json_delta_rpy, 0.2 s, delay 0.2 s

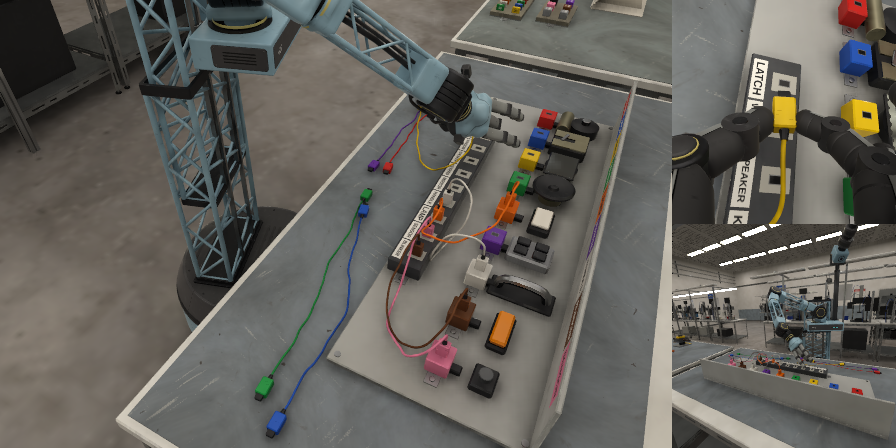R 667 -137 113, 34 67 -65, 94 -26 23, 13, tips 0 -19 175, 30 91 177, 0 17 177, -30 91 177. Base. Camera 528 -1200 773, -13 71 -69, 98 18 0

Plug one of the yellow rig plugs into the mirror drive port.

{"arm": {"position": {"x": 12.3, "y": 2.3, "z": 5.2}, "rotation": {"roll": -8.3, "pitch": 2.4, "yaw": -1.0}, "grip": 0.00, "thumb": {"thumb_x": 0.0, "thumb_y": 5.1, "thumb_z": -4.0}, "middle": {"middle_x": 0.0, "middle_y": -5.2, "middle_z": -8.1}}}
